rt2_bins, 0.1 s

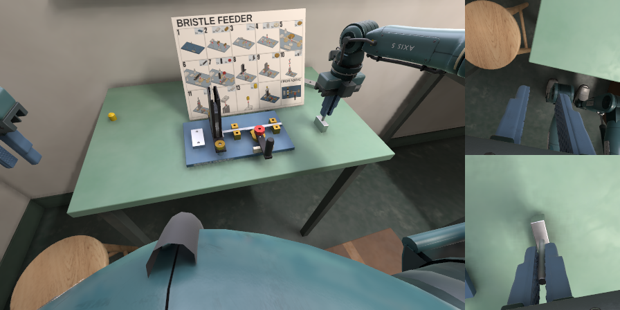R 536 -405 867, -1 0 -100, 3 -100 0, 8. L 400 300 983, 0 0 -100, 0 -100 0, 29. Base. Head -12 50. Camera 105 -16 1256, 63 -13 -77, -21 -98 0

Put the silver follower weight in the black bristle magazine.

0 128 128 131 128 128 128 255 128 128 128 128 128 128 189 128 128 128 128 128
